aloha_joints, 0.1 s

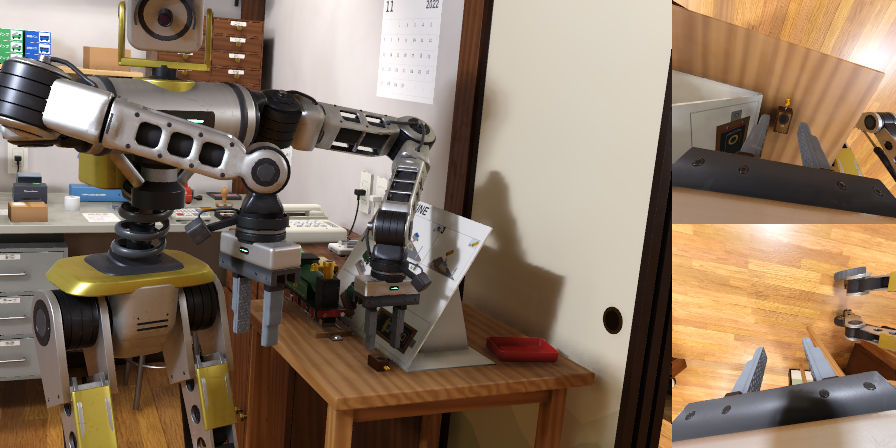R joints 100 23 -109 85 -79 76 146, 489 -89 194, 0 0 -100, -100 -6 0, 50. L joints 65 80 -101 125 -116 65 38, 288 323 53, 0 0 -100, -23 -97 0, 40. Torso joints 423. Base. Camera 1358 -678 537, -76 62 -19, 62 78 7
[1.137, 1.390, -1.758, 2.178, -2.020, 1.130, 0.668, 0.36, 1.748, 0.399, -1.907, 1.485, -1.380, 1.319, 2.547, 0.46, 0.423, 0.000, 0.000, 0.000]

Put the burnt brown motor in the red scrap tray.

[1.128, 1.383, -1.761, 2.170, -2.028, 1.121, 0.671, 0.36, 1.748, 0.399, -1.907, 1.485, -1.380, 1.320, 2.547, 0.46, 0.423, 0.000, 0.000, 0.000]
